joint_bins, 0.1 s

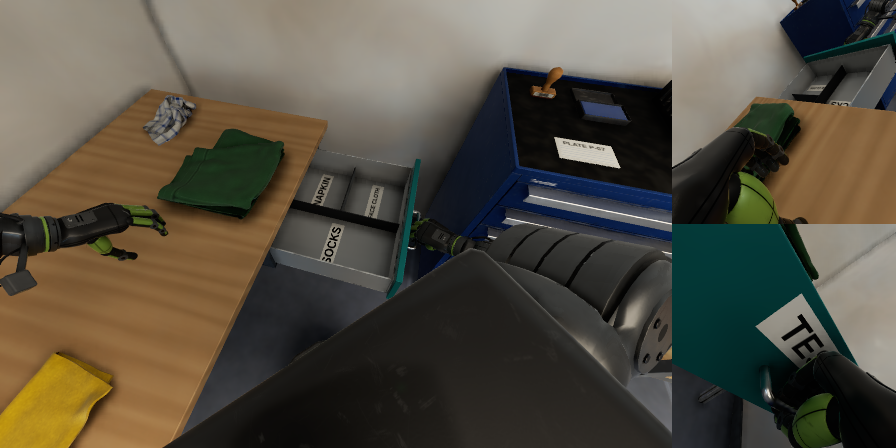R joints -40 52 -4 83 15 23 13, 292 -463 664, 46 -9 -88, 82 42 39, 0, tips 12 44 122, 21 50 123, 4 53 125, -12 65 125, -27 58 109. L joints 99 47 -127 84 -21 37 96, 517 174 901, 4 -19 -98, -24 95 -20, 60, tips 15 -9 124, 21 -84 125, 4 -84 125, -13 -85 122, -28 -87 109. Torso joints 428. Base. Head -31 57. Camera 82 -39 1383, 46 -28 -84, -52 -85 0

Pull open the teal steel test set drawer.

128 128 128 128 128 128 128 0 128 128 128 128 128 128 128 128 128 128 128 128 128 128 128 128 128 128 128 128 128 128 159 128 128 128 128 128 128 128 128 128 128 128 128 128 128 128 128 128 128 128 128 128
